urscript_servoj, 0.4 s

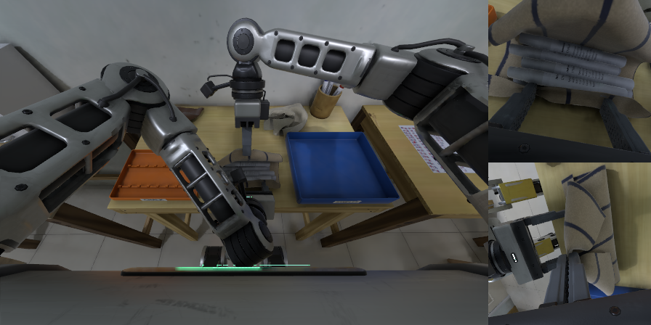R joints 83 14 -84 88 108 -101 -13, 357 -7 131, -42 0 -91, 91 -1 -42, 2. L joints 82 -6 -126 125 -150 107 142, 309 -10 25, 77 -1 -64, -1 -100 0, 80. Torso joints 331. Base. Head 0 56. Camera 111 0 441, 56 0 -83, 0 -100 0
servoj([1.4550, 0.2478, -1.4677, 1.5319, 1.8788, -1.7579, -0.2343]) # right
rq_move(251) # right
servoj([1.4281, -0.1118, -2.2061, 2.1838, -2.6217, 1.8626, 2.4698]) # left
rq_move(70) # left
set_torso([0.331])
set_base([0.000, 0.000, 0.0000])
set_head([-0.0013, 0.9798])

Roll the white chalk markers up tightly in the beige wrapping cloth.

servoj([1.4453, 0.2495, -1.4677, 1.5384, 1.8874, -1.7582, -0.2282]) # right
rq_move(255) # right
set_base([0.000, 0.000, 0.0001])
set_head([-0.0033, 0.9777])
